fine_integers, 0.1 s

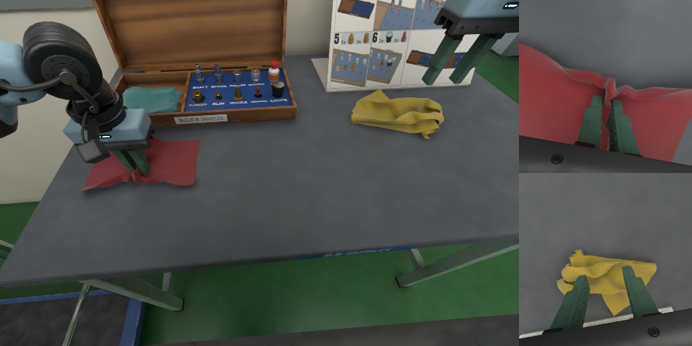R 572 -353 152, 0 -1 -100, 0 100 -1, 40. L 516 214 13, 0 0 -100, -2 100 0, 10. Base. Head -4 53. Camera 231 -5 353, 60 -4 -80, -7 -100 0
57176,-35252,15165,-75,-31384,137,3997,51616,21387,1345,-261,31388,-50,1022,0,0,0,-691,9264

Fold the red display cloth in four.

57230,-35220,15140,-72,-31379,142,3997,51631,21478,845,-126,31476,-41,581,13,-2,1,-691,9260
